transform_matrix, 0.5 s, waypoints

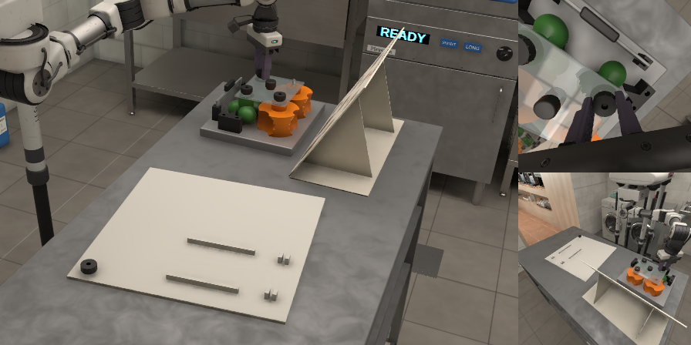R 623 493 1002, 0 0 -100, -75 66 0, 29. Base. Camera 1216 -1181 1760, -28 81 -52, 93 36 5
matrix: -0.663 -0.749 -0.001 0.623 -0.749 0.663 0.002 0.493 -0.001 0.002 -1.000 1.002; gripper: 0.029
base: 0.000 0.000 0.000

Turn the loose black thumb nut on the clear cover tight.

matrix: -0.865 -0.501 0.008 0.624 -0.501 0.865 0.001 0.493 -0.007 -0.004 -1.000 1.004; gripper: 0.044
